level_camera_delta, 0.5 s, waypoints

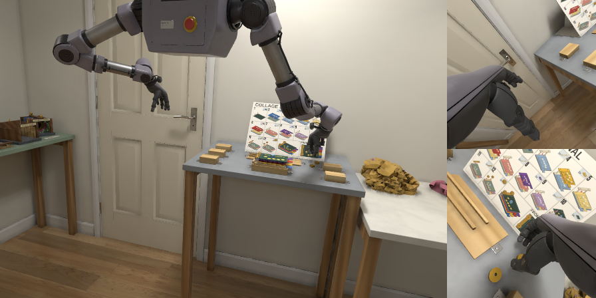R 467 339 1412, -1 100 1, -8 -1 100, 38, tips 15 20 124, 23 74 125, 5 73 125, -11 40 66, -27 37 60. L -310 184 1495, 0 100 0, -42 0 -91, 96, tips 15 12 123, 26 -105 124, 5 -106 125, -16 -106 122, -40 -102 103. Base. Camera 400, 2 24 97, 100 -7 0

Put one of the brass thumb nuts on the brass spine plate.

R531527513500509498501t500500500i500500500m500499500r500500499l500499500 L500500501 B500501500
